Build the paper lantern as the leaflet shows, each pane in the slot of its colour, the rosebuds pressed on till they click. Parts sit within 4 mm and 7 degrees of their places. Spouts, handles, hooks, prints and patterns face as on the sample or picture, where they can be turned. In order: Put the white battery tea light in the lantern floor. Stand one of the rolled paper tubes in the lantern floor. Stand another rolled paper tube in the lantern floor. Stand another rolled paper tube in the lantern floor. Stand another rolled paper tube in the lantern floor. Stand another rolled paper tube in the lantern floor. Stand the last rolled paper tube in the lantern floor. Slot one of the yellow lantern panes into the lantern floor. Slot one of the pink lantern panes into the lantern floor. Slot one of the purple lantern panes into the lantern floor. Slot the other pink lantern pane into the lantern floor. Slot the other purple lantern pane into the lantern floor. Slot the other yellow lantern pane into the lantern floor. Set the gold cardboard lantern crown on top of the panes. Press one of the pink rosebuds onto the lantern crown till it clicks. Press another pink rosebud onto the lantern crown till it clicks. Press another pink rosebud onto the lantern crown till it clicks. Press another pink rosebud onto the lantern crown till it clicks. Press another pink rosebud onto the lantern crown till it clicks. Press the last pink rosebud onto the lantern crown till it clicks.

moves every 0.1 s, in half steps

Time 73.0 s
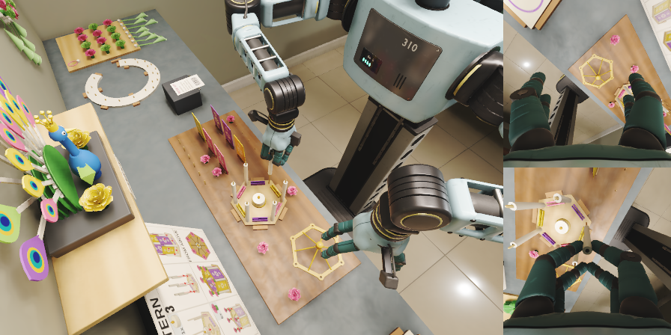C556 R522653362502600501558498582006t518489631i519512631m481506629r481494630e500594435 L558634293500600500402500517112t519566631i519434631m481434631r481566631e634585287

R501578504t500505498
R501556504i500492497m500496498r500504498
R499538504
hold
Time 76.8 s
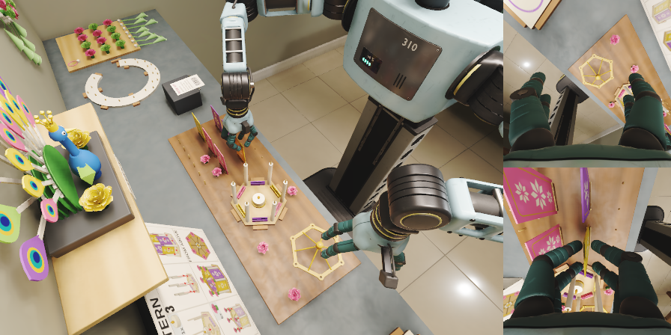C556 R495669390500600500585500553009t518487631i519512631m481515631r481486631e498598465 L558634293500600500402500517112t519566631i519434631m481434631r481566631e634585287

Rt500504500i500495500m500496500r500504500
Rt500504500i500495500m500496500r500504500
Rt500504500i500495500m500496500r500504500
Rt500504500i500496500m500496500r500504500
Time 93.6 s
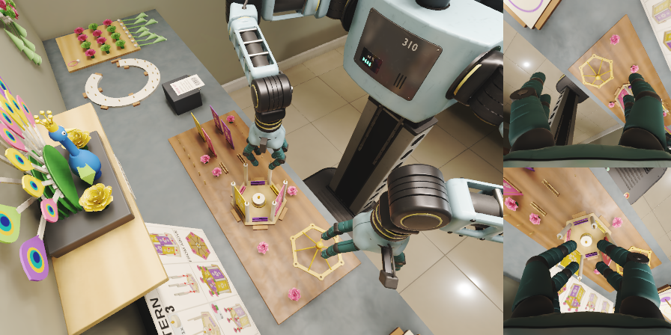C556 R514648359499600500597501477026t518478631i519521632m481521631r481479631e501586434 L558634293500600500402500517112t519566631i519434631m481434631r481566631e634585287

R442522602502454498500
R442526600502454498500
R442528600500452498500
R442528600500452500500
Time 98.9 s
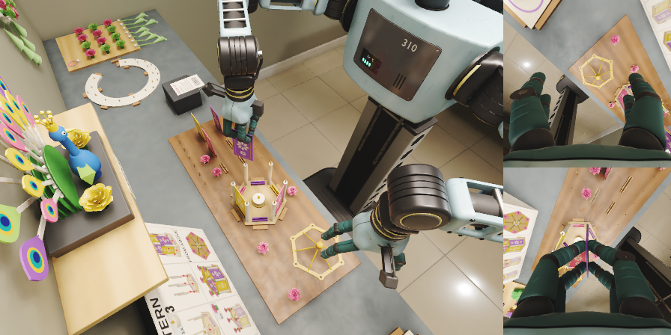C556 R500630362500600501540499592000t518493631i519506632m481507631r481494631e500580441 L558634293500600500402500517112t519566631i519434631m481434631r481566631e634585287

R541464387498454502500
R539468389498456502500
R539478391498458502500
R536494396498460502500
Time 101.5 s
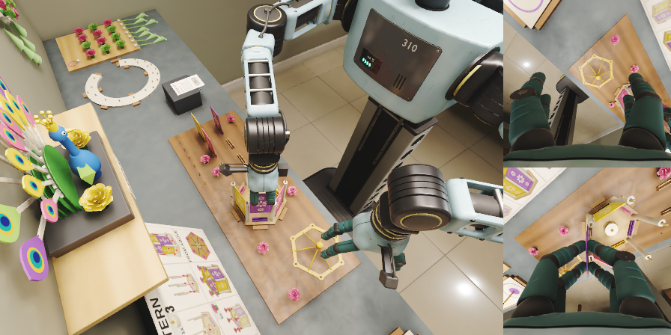C556 R511652333500600498497502600000t518493631i519506632m481507631r481494631e514590410 L558634293500600500402500517112t519566631i519434631m481434631r481566631e634585287

R502586516
R502562510
R503532507
R501512504
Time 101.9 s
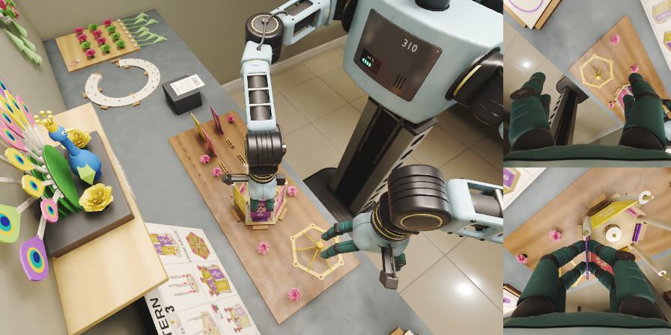C556 R511662334500600498497502600000t518493631i519506632m481507631r481494631e513596411 L558634293500600500402500517112t519566631i519434631m481434631r481566631e634585287

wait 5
R502498502
hold
hold
R500506502t500507496i500486493m500488494r500512495
R500514502t500506497i500489494m500491495r500509496
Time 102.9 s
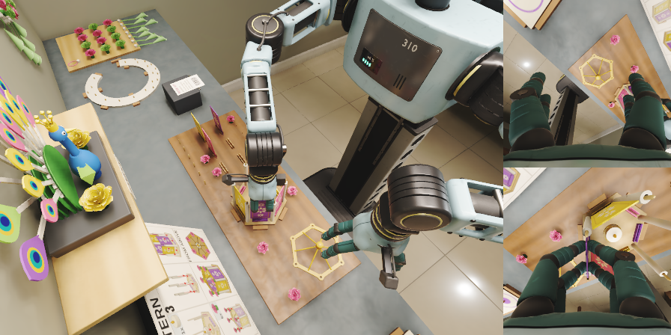C556 R511663334500600498497502600000t518493631i519506631m481507631r481494631e513596411 L558634293500600500402500517112t519566631i519434631m481434631r481566631e634585287

R500518502t500504498i500491496m500493497r500507497
R502518502i500493496m500494497r500506497
R501512504t500503499i500493497m500495498r500505498
R501506504i500494498
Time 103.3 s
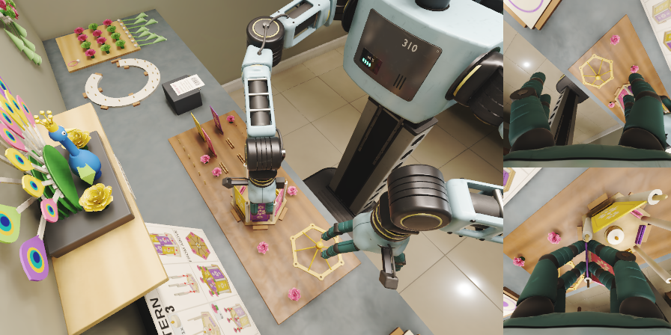C556 R511666334500600498497502600000t518493631i519507631m481508631r481494631e514598411 L558634293500600500402500517112t519566631i519434631m481434631r481566631e634585287

Rt500503499m500496498r500504498
Ri500495498
Rt500503499r500504499
Rt500502499i500496498m500497499r500503499
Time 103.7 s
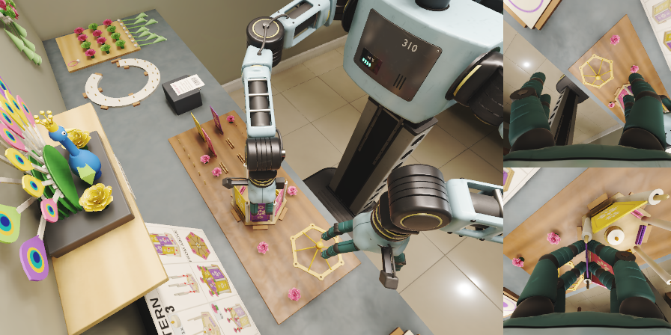C556 R511666334500600498497502600000t518492631i519507632m481508631r481493631e514598411 L558634293500600500402500517112t519566631i519434631m481434631r481566631e634585287

R502496502t500501500i500499500m500499500r500501500
R502494502t500499500i500501500m500501500r500499500
R499490504t500497500i500503500m500503500r500497500
R499482504t500495500i500505500m500505500r500495500
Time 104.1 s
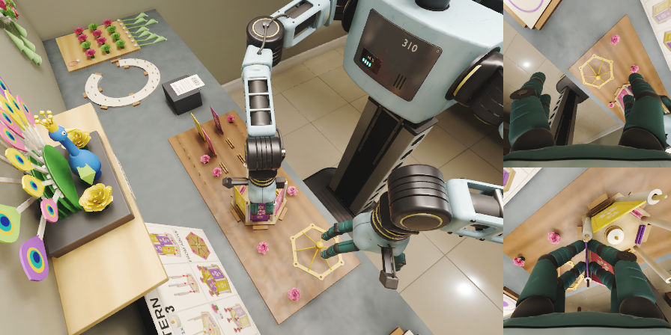C556 R511665334500600498497502600002t518490631i519509632m481510631r481491632e514598411 L558634293500600500402500517112t519566631i519434631m481434631r481566631e634585287

R499458508498502500500t500487500i500514499m500513500r500486499
R494436515498506500500t500490500i500512499m500510500r500488499
R480422537500516500500
R464424561502526500500i500503500
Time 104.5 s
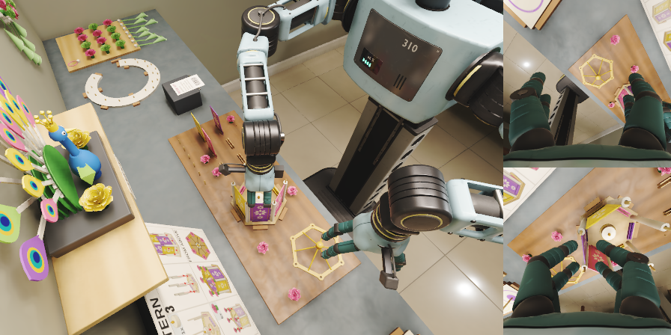C556 R509655337500600497503503600025t518479631i519521631m481520631r481480631e511593414 L558634293500600500402500517112t519566631i519434631m481434631r481566631e634585287

R451444582502536498500i500501500r500499500e457462572
R443468595502542498500
R440494600502546498500
R438508600502546498500
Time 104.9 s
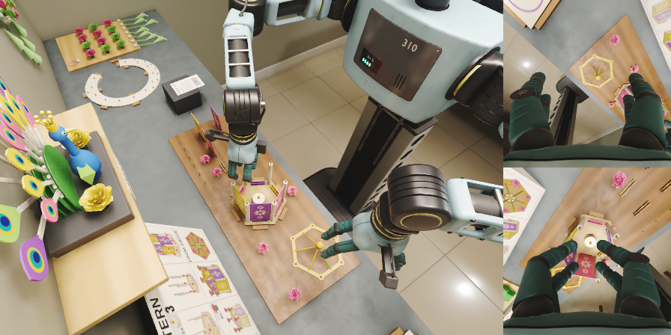C556 R499650353500600498528502596025t518479631i519521631m481521631r481479631e503588428 L558634293500600500402500517112t519566631i519434631m481434631r481566631e634585287

R438518600502546498500
R438522600502546498500
R440524602502546498500
R440524602502546500500
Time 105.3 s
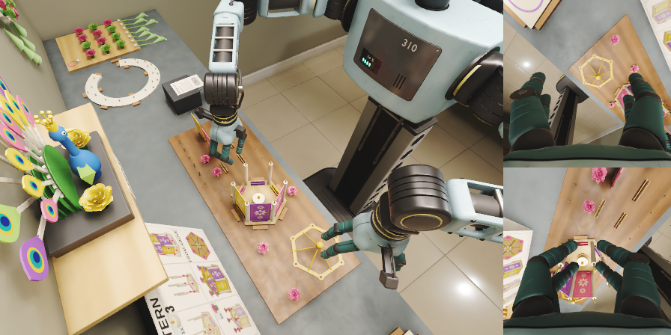C556 R488654370500600498553501585025t518479631i519521631m481521631r481479631e498589444 L558634293500600500402500517112t519566631i519434631m481434631r481566631e635585287

R440524600502544500500
R440524600502544500500
R440526600502544498500
R443526597502544500500
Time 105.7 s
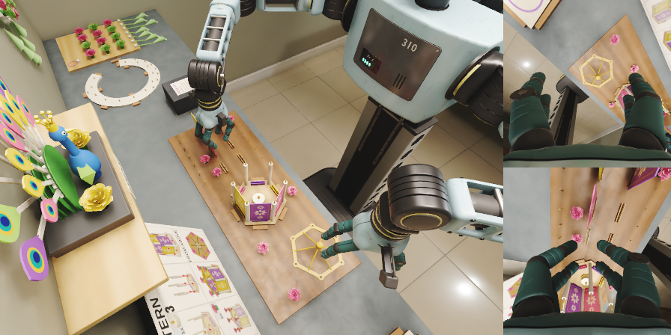C556 R477658387500600499574501567025t518479631i519521631m481521631r481479631e497590459 L558634293500600500402500517112t519566631i519434631m481434631r481566631e635585287

R449526585502540500500
R457526568502532500500
R473530542500520500500
R489534521
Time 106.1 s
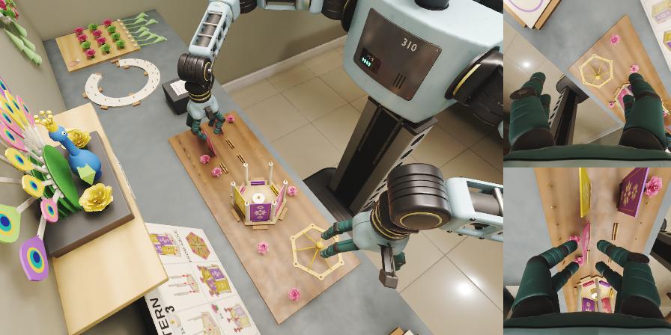C556 R470663398500600499585500553025t518479631i519521631m481521631r481479631e498592467 L558634293500600500402500517112t519566631i519434631m481434631r481566631e635585287

R499532506
R502528502
R502518502
hold
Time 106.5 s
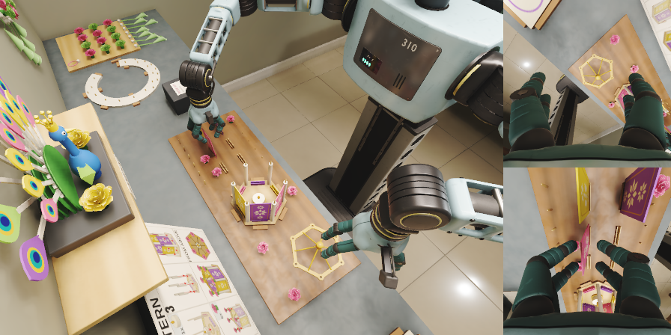C556 R470668398500600499585500553025t518479631i519521631m481521631r481479631e498594467 L558634293500600500402500517112t519566631i519434631m481434631r481566631e634585287

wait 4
R502500500
R502500498
hold
hold
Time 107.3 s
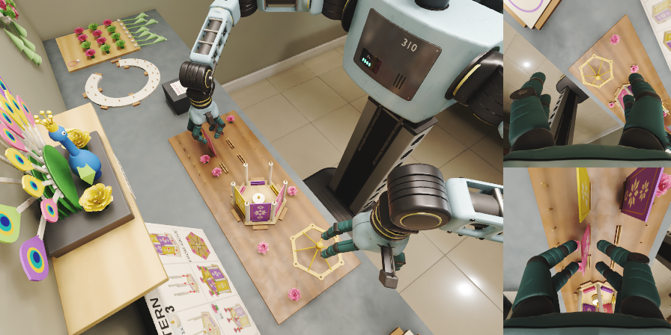C556 R470668397500600499585500553025t518479631i519521631m481521631r481479631e498595467 L558634293500600500402500517112t519566631i519434631m481434631r481566631e634585287

hold
R500500502t500505500i500495500m500495500r500504500
R500502502
Rt500505500i500495500m500495500r500504500
Rt500505500i500495500m500495500r500504500
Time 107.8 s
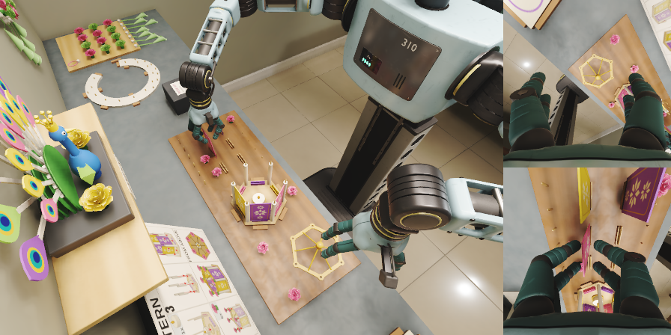C556 R470669397500600499585500553015t518485631i519516631m481516631r481483631e498595467 L558634293500600500402500517112t519566631i519434631m481434631r481566631e634585287

Rt500505500i500495500m500495500r500504500
Rt500505500i500495500m500495500r500504500
Rt500505500i500495500m500495500r500504500
Rt500505500i500495500m500495500r500504500
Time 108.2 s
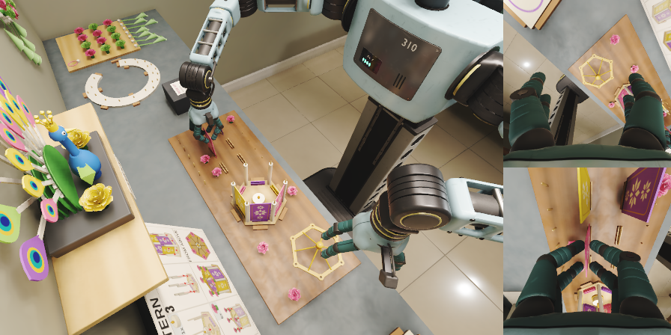C556 R470669397500600499585500553003t518491631i519511631m481510631r481487631e498595467 L558634293500600500402500517112t519566631i519434631m481434631r481566631e634585287

Rt500505500i500495500m500495500r500504500
Rt500504500i500495500m500495500r500504500
Rt500500499i500499500m500499500r500504501
Rt500500499r500504500
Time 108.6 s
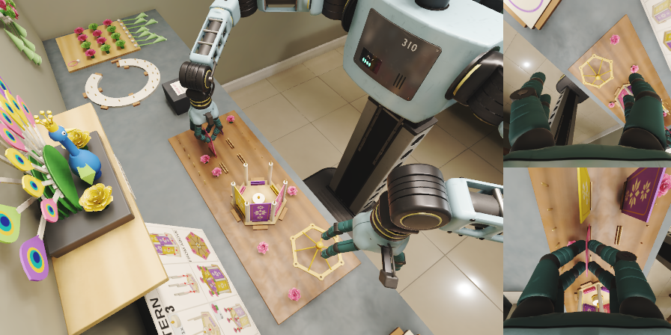C556 R470669397500600499585500553000t518492631i519508632m481508632r481492631e498595467 L558634293500600500402500517112t519566631i519434631m481434631r481566631e634585287

Rt500502499i500498499m500498499
Rt500507498i500491496m500491496r500505497
Rt500510496i500485493m500485493r500511494
Rt500512495i500482491m500482491r500515492
hold
Rr500514493
R500498500
R500486500
R502470498500502500500
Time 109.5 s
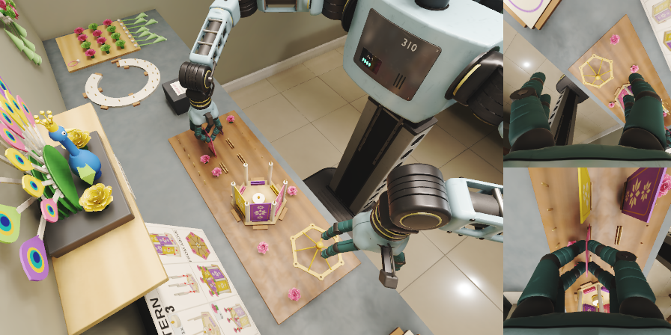C556 R469668397500600499585500553000t518494631i519507631m481506631r481493630e498595467 L558634293500600500402500517112t519566631i519434631m481434631r481566631e634585287

R508444489500510500500e497472493
R515426478500518500500
R524424463500530500500
R530432450500538500500
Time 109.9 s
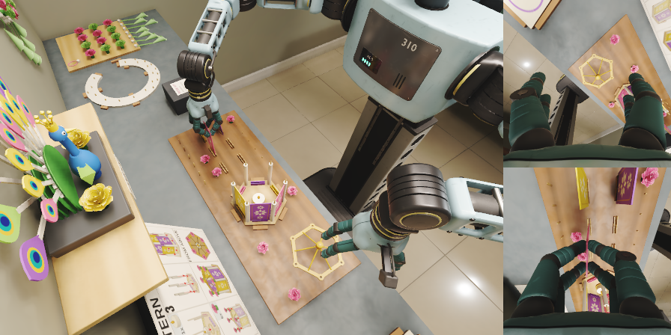C556 R471657394500600499589501545000t518494631i519507631m481506631r481493631e498590466 L558634293500600500402500517112t519566631i519434631m481434631r481566631e634585287

R535442443500544500500
R537450441502546500500
R537454441500548498500
R537458441500548498500
